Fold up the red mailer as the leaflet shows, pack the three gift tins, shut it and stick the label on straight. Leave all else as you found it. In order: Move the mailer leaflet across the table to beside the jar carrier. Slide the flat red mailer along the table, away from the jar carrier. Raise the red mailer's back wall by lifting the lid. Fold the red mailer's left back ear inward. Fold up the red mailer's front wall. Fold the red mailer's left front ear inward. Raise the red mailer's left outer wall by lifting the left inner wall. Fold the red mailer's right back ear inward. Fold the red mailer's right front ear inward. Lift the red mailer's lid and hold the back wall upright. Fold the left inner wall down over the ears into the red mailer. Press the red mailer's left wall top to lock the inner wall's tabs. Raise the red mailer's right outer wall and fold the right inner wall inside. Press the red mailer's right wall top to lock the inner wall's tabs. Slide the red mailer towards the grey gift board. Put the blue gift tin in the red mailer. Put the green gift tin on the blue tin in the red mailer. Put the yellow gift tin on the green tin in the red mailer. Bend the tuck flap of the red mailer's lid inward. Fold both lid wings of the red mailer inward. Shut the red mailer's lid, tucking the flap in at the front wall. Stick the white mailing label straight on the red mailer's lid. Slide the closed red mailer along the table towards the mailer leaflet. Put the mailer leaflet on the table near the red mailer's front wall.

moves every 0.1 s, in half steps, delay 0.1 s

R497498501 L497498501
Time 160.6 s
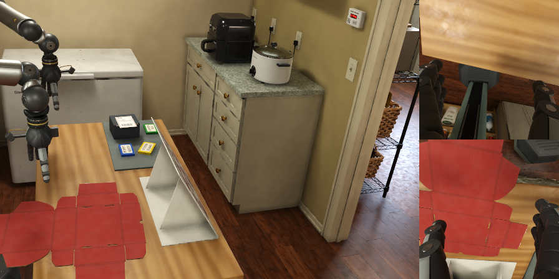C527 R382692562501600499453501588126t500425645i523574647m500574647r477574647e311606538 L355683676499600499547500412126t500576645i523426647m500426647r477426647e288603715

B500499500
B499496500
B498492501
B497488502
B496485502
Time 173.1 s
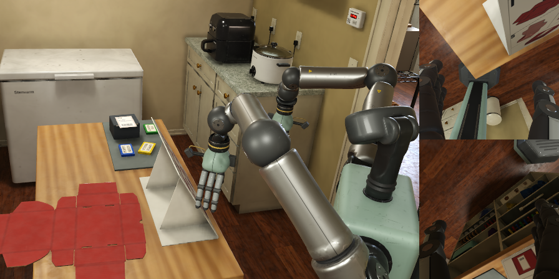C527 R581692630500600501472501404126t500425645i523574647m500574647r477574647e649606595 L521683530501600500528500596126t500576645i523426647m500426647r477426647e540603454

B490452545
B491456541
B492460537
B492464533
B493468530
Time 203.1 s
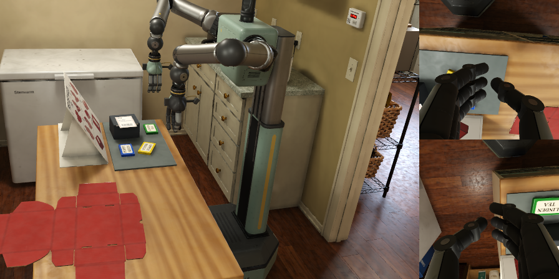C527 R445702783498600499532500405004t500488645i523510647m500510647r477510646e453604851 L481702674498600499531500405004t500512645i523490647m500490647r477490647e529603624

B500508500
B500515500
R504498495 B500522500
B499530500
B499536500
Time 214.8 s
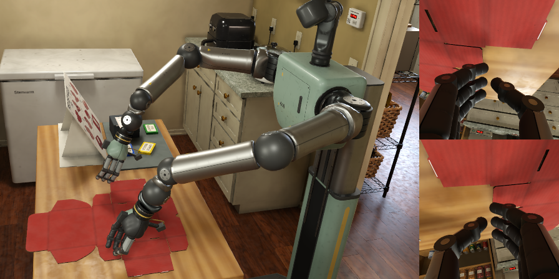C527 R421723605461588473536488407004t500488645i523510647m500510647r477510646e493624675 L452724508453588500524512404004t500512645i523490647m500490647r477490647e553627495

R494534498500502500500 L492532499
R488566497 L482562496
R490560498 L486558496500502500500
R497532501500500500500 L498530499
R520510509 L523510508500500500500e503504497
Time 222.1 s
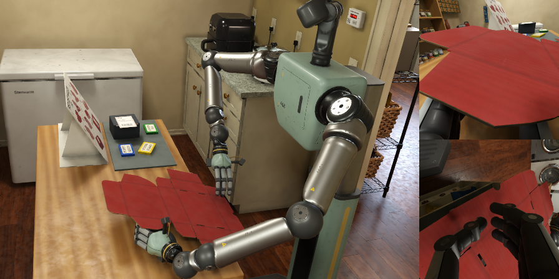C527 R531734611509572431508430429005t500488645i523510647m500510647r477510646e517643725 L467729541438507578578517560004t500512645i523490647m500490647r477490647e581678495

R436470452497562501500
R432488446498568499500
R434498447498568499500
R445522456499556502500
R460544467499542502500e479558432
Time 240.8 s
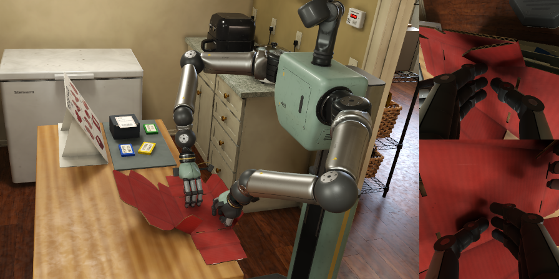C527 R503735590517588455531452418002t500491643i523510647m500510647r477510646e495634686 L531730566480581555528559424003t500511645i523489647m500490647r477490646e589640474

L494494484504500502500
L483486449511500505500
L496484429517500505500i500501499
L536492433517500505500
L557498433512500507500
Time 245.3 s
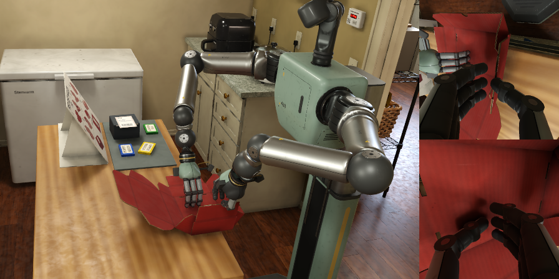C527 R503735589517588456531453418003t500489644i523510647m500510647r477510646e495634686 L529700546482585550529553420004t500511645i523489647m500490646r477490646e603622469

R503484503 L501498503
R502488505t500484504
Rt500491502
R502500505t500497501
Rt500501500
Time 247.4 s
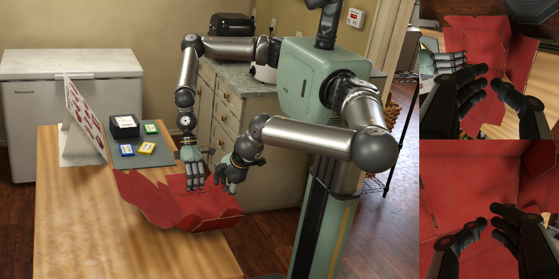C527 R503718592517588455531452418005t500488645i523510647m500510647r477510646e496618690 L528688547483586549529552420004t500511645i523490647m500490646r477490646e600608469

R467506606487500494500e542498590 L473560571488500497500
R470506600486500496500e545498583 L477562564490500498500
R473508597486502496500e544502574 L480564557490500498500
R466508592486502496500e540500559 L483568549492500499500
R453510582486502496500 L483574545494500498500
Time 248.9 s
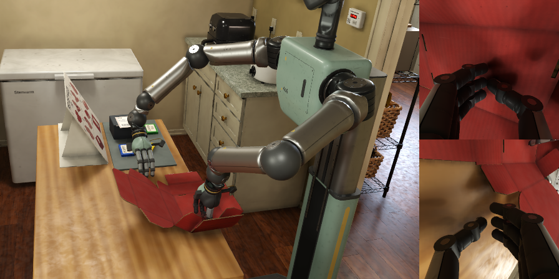C527 R457729623525567430522426437005t500488645i523510647m500510647r477510646e500631697 L515736576487593535530538412000t500505641i523490647m500490646r477490646e558633494

R500500500 Lt500512506m500501500
R500500500 Lt500513507
R502502496 Lt500515508
R508510482 Lt500517509m500501500
R516518463500498500500 Lt500518509
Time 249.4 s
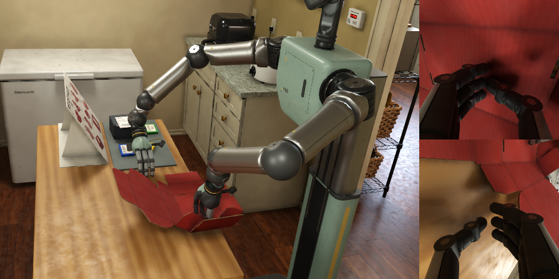C527 R457729623524567430522426437005t500488645i523510647m500510647r477510646e500631697 L515736576487593535530538412000t500504640i523490647m500489646r477490646e558633494

R523522453501498498500 Lt500519509
R523520458 Lt500520508
R531512489502500501500 Lt500522508
R542504523504500502500e507482534 Lt500523508
R552492525504500502500e509474543 Lt500524509
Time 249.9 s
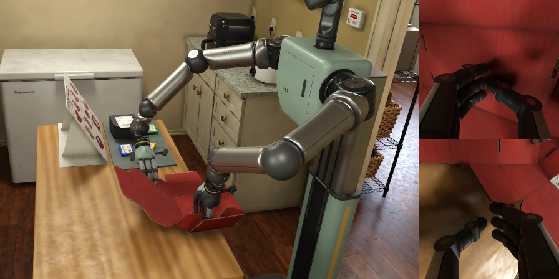C527 R463734614525567431523426437005t500488645i523509647m500510647r477510646e500634694 L515736577487593536530538413000t500506642i523490647m500489647r477490646e558633494

R557480509504500502500e510476542 Lt500525509
R556474496504500502500i500501500e512480538 Lt500526508
R553470488504500502500 Lt500526508
R550470480504500502500 L504522500499500497500
R552476475504498502500
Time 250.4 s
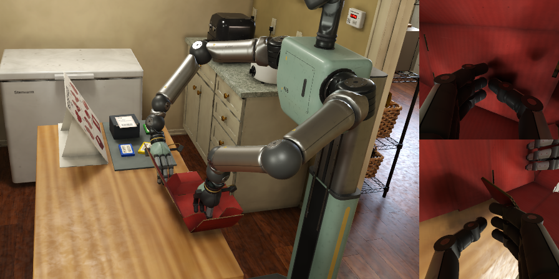C527 R477729616524570433524429434005t500488645i523509646m500510647r477510646e503628706 L515735577487593536530538413001t500508643i523490647m500490646r477490646e558632494

R553482468506498501500 Lt500526508
R551488463508500501500
R542500457509500504500 Lt500527508
R535510450511500505500
R514522447514500504500r500503502
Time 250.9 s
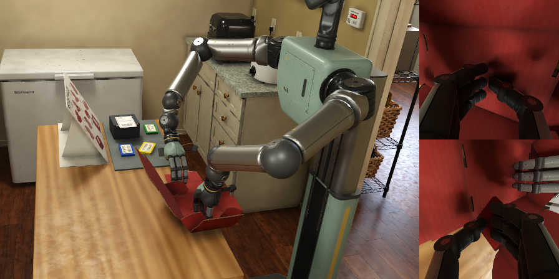C527 R490726608522575438525434430004t500488645i523510646m500510647r477507645e503626706 L515735577487593535530537412001t500508643i523490647m500490646r477490646e558632495

R497530451514500504500r500504502
R494522469509500504500 Lt500527507
Rr500503501 Lt500528507
Rr500502501
hold
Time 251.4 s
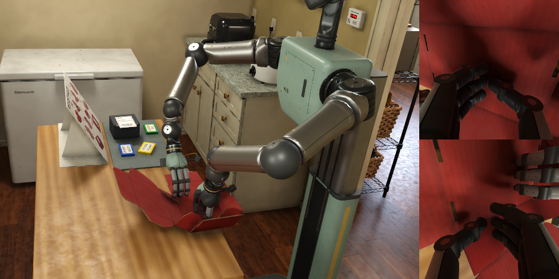C527 R491731598520581445527441424004t500488645i523510646m500510647r477511647e499628695 L515735577488593536530538412001t500508643i523490647m500490646r477490646e558632495

hold
hold
Rr500499500
hold
R501488518496500498500e504488517
R505470548489500495500r500499499
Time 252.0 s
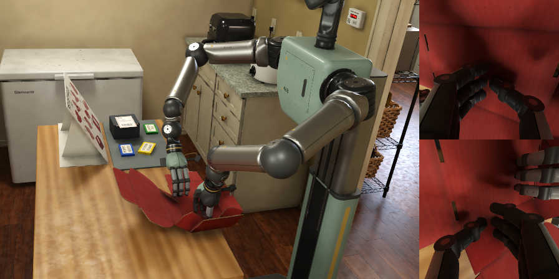C527 R491731598520581444527441424004t500488645i523510646m500510647r477511648e499628696 L515735577487593535530538412002t500509643i523490647m500490646r477490646e558632495

R490466568483500493500
R459484569483500493500r500499499
R450496570487498494500 Lt500527508
R470496579 Lt500527508
R505496583498500499500
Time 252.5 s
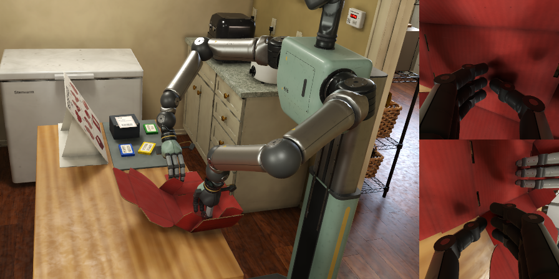C527 R485725614524572435524431432004t500488645i523510647m500510647r477510646e505625709 L515735577487593535530537412002t500510643i523490647m500490646r477490646e558632495

R540498578498500499500e541486561
R564502569498500499500e543486558 Lt500527508
R571504562496500498500
R576508555496500498500
R581512555498500499500
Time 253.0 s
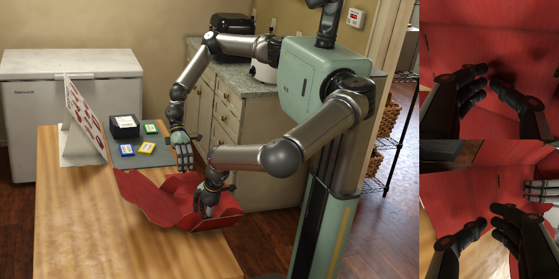C527 R496725635524571433524429434004t500488645i523510647m500510647r477510646e516622725 L515735577487593535530537412002t500510643i523490647m500490646r477490646e558632495

R580516546496500498500
R584522538
R585528526496500498500 Lt500526507
R588530514496500498500
R575528487496500498500e515524506
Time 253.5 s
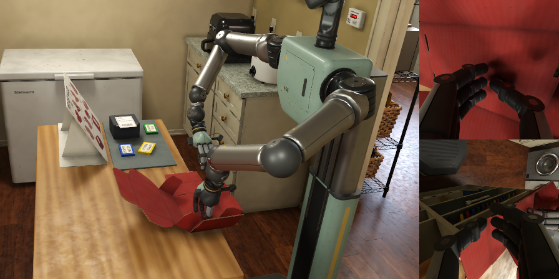C527 R519731647525568431523427436004t500488645i523510647m500510647r477510646e530623737 L515735577487593535530537412002t500510643i523490647m500490646r477490646e558632495

R554524447e489538484 Lt500525508
R517508435e474528475
R478488456502500501500
R452478475504500502500
R446478474504500502500
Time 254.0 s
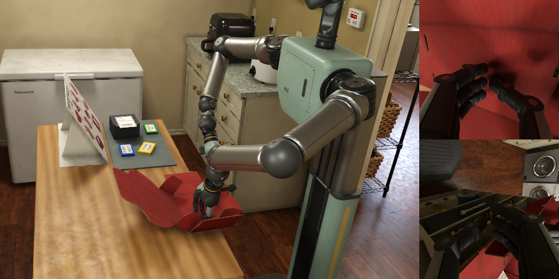C527 R528734637525567431523426437004t500488645i523510647m500510647r477510646e528629734 L515735577488593535530537412001t500509643i523490647m500490646r477490646e558632495

R451482468504500502500
R454482460506500502500
R459482454506500502500r500501501
R468484449504500502500
R475488443506500501500
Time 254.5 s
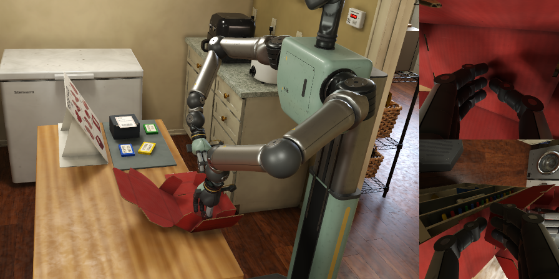C527 R515729628524571433524429434004t500488645i523510647m500510647r477509646e521628728 L515735577488593535530537412001t500509643i523490647m500490646r477490646e558632495

R478490440508500501500e457500453
R489496441509500504500r500501500 Lt500526507
R502502440511500505500
R523508447514500504500
R541514461515500506500
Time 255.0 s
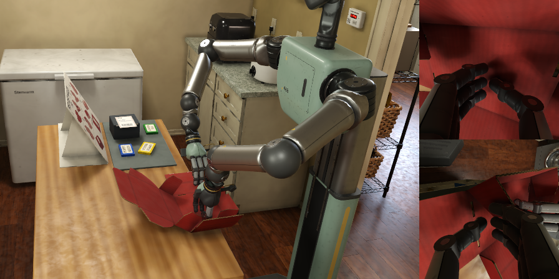C527 R510728613522576439526435429004t500488645i523509646m500510647r477510647e511630716 L515735577488593535530537412001t500509643i523490647m500490646r477490646e558632495

R541514476511500505500
R523508492i500502501
hold
Ri500502501
hold
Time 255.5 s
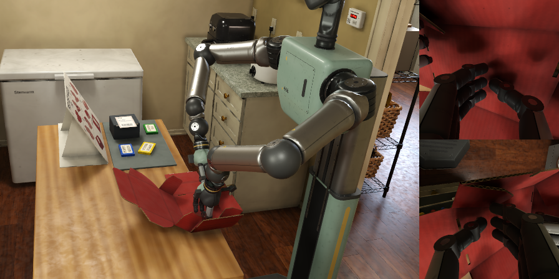C527 R517730607520581445527441424004t500488645i523510646m500510647r477510647e507632710 L515735577487593535530538412001t500509643i523490647m500490646r477490646e558632495

hold
R468488519493500497500
R445478541485500495500 Lt500527507
R464486567483500495500
R494496585483500493500t500499500i500501500m500502500r500501500e546482564
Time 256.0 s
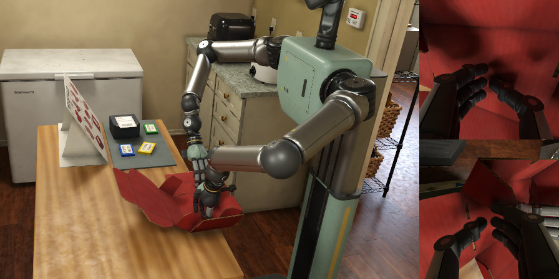C527 R510727613522576439526435428004t500488645i523511647m500510647r477510647e510630715 L515735577487593535530538412001t500509643i523490647m500490646r477490646e558632495

R481494590489504491500t500495500i500504500m500506500r500505500
R451484583494512484500t500492500i500508500m500509500r500508500
R434478567495524467500t500489500i500510500m500511500r500511500
R428474551494534449500t500488500i500512500m500511500r500512500
R432478531498538440500t500488500i500512500m500512500r500512500
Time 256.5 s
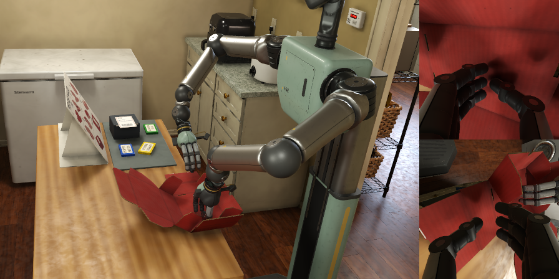C527 R500723635527565429503426433022t500480645i523519647m500519647r477519647e520626729 L515735577487593535530537412002t500510643i523490647m500490646r477490646e558632495

R441486511505538439500t500487500i500512500m500512500r500512500
R449494493512536438500t500487500i500512500m500512500r500512500 Lt500525507
R453502482516534437500t500487500i500512500m500512500r500512500 Lt500525508
R457508475521532437500t500487500i500512500m500512500r500512500
R461510470523528438500t500487500i500512500m500512500r500512500
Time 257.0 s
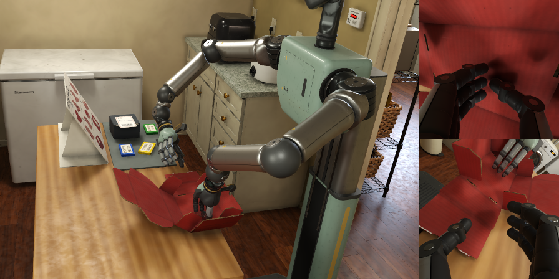C527 R484721636535553423441448438056t500462645i523537647m500537647r477537647e515631722 L515735577487593535530537412002t500509643i523490647m500490646r477490646e558632495

R461512465525528437500t500490500i500510500m500510500r500509500e456524426
R462514466526528435500m500506500
R462514466525526437500
R462514466524526439500
R462516466525528437500
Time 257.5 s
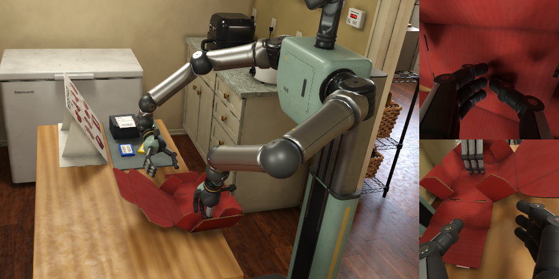C527 R474724627545546423412508453078t500451645i523548647m500547647r477547647e504638701 L515735577488593535530537412002t500509643i523490647m500490646r477490646e558632495

R466516468526526441500
R479508478516516463500
hold
hold
hold
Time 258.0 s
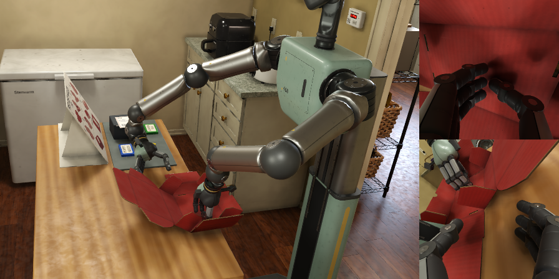C527 R468726622548540422415543470079t500451645i523548647m500548647r477547647e500645679 L515735577487593535530538412001t500509643i523490647m500490646r477490646e558632495

hold
Lt500526508
R499500497
hold
hold
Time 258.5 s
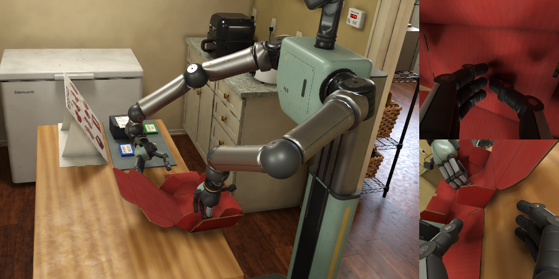C527 R468727622548540422415543470079t500451645i523548647m500548647r477547647e500645679 L515735577487593535530538412001t500509643i523490647m500490646r477490646e558632495

hold
R509500474498496499500
R518502449499492497500
R521502437499492497500
R520498443496492500500
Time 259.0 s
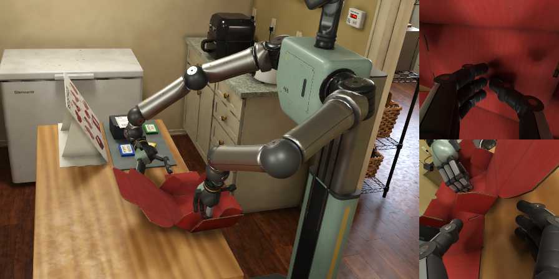C527 R470727615551539424417544466079t500451645i523548647m500548647r477547647e500646675 L515735577487593535530537412001t500509643i523490647m500490646r477490646e558632495

R533482469492490509500
R547464497489490519500
R556460518485486529500
R558470523481484533500e523484608 Lt500527507
R546490514483484534500i500498500 Lt500527507
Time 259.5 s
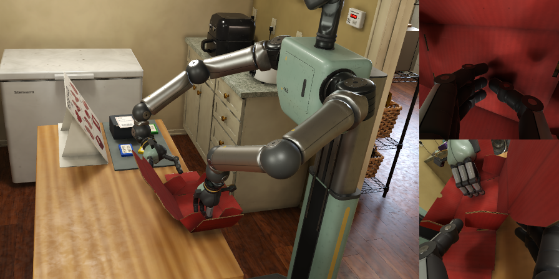C527 R481721611553540426415526454079t500451645i523549647m500548647r477547647e501644687 L515735577487593535530537412001t500509643i523490647m500490646r477490646e558632495

R533508504485486530500i500498499 Lt500527507
R523516497487486529500i500497499
R519524495487486529500
R517542492480482535500
R512558488475480537500i500497500
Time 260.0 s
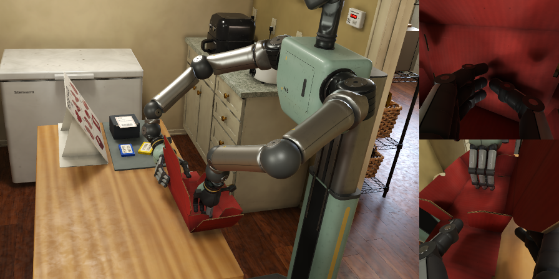C527 R488725612550545427420493441079t500451645i523549646m500548647r477547647e505643700 L515735577487593535530538412002t500509643i523490647m500490646r477490646e558632495

R505548489483486523500
R502530494 L508514497
R503520499499500502500i500496501 L511476500494498498500
R503516499 L515432500491498496500t500528507i500498500m500498500r500498500e487456499
R504514500 L522402499497494497500t500521502i500495500m500494500r500494500e500440485
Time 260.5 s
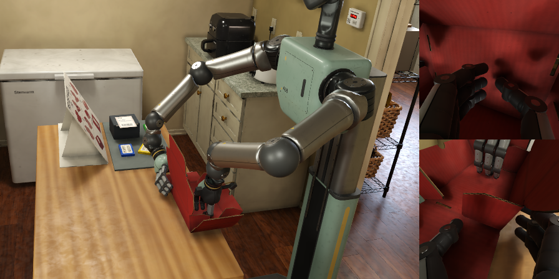C527 R489734610550544426427476436079t500451645i523549646m500548647r477547647e505647695 L516731577488594533532535412017t500525649i523489647m500490646r477490646e557631495

Rt500499500i500495501 L529394493504488495500t500498497i500491500m500491500r500491500e521442468
L539396484511482496500t500492495i500489500m500489500r500489500e545452452
L545404476518478495500t500493496i500488500m500488500r500489500e571462437
R503512499t500498500 L553414464526472491500t500501497i500488500m500488500r500488500e598468429
Ri500495500 L557426453531468489500t500507498i500488500m500488500r500488500
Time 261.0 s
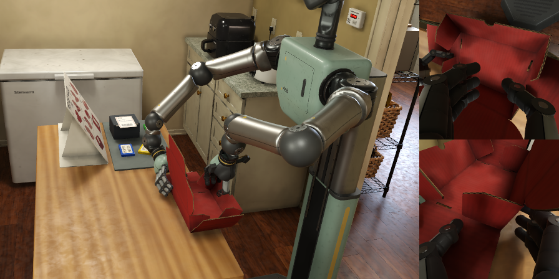C527 R489734610551544426427478436079t500451645i523549647m500548647r477547647e505647694 L526704574487591539546541421033t500528646i523477647m500477646r477477646e566617484

Ri500495500 L561450435537466485500t500510499i500488500m500488500r500488500
L564474419541464481500t500512500i500488500m500488500r500488500
L563488410544462478500t500512500i500488500m500488500r500488500
L561494409544464478500t500513500i500488500m500488500r500488500
L560498408543464477500t500510500i500491500m500491500r500491500
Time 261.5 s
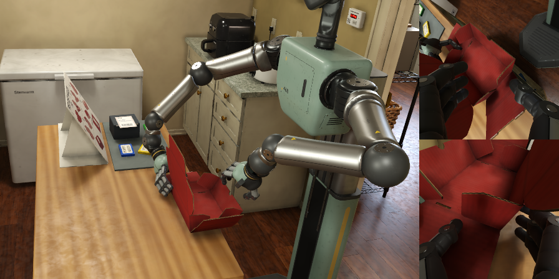C527 R489734610551545426427478436079t500451645i523548647m500548647r477547647e505647693 L542694554482574565575553460064t500541645i523459647m500459647r477459646e610616468

Rt500498500 L558502412544462478500
L553524423552456481500
L544548439557452485500
Ri500495500 L529564463552456492500
L515570485543462497500
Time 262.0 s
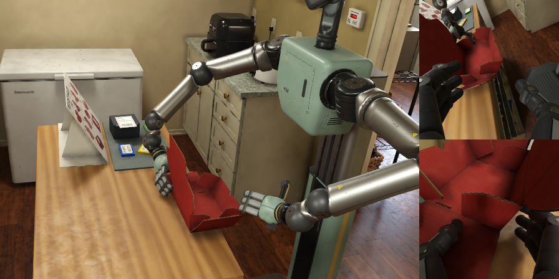C527 R489734610551545426427478436079t500451645i523548647m500548647r477547647e505647693 L555700533463543582588544517079t500549645i523452647m500452647r477452646e642615471

L508572497538464497500
L504570500536466498500
L506568502535466500500
L505566504535466500500
Ri500496500 L504548506526474500500
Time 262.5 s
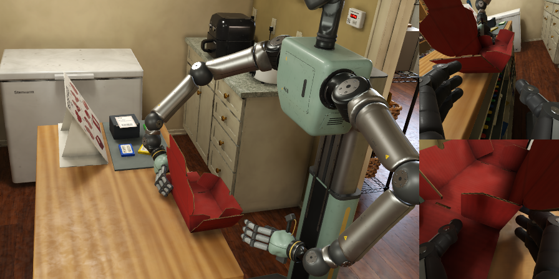C527 R489734610551545426427478436080t500450645i523547647m500548647r477547647e505647693 L558718532438516577577529556079t500549645i523452647m500452647r477452646e631628470

Rt500499501 L499522506513486501500
Ri500497500
hold
L498498504
hold
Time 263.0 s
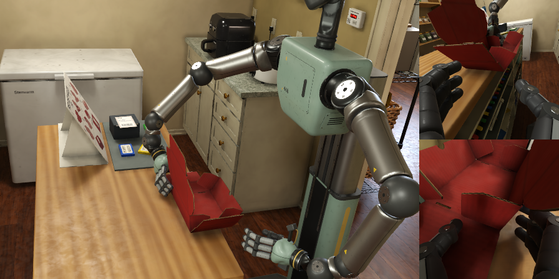C527 R489734610551545427427478436079t500450645i523548647m500548647r477547647e505647693 L558723532432509572572524565079t500549645i523452647m500452647r477452646e627640473

hold
L499498502
Ri500497500
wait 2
L488502528
L477504553502500501500
L470504563
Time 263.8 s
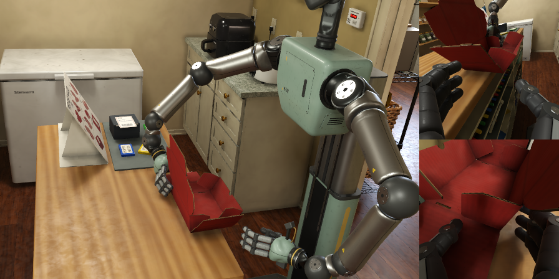C527 R489734610551545427427478436079t500450645i523548646m500548647r477547647e505647693 L556723536431509572572524565079t500549645i523452647m500452647r477452646e627640473

Ri500498500 L472502560
L473496547494502504500e475508502
L477490533487502510500e474502500
Rt500498500 L487492534492500523500e479530513
Ri500497500 L495496541501498538500e480568531
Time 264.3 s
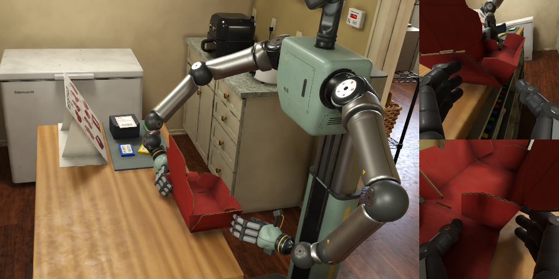C527 R489734610551545427427478436079t500451645i523548646m500548647r477547647e505647693 L548722548431508572571531564079t500549645i523452647m500452647r477452646e620644474

L499500548505496544500
L497498547503496538500
L490498544499496523500
L476496535496498505500
L463496519493502491500
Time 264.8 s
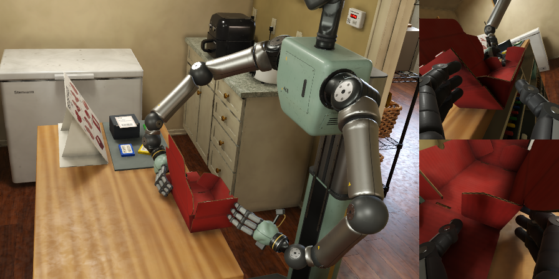C527 R489734610551545427427478436079t500450645i523548646m500548647r477547647e505647693 L546722560430486570557550566079t500549645i523452647m500452647r477452646e616661483

L456496501493508482500
L452498495493512482500e466460479
L453498497492516483500i500501500
L471496502480510485500
L489494506467504486500
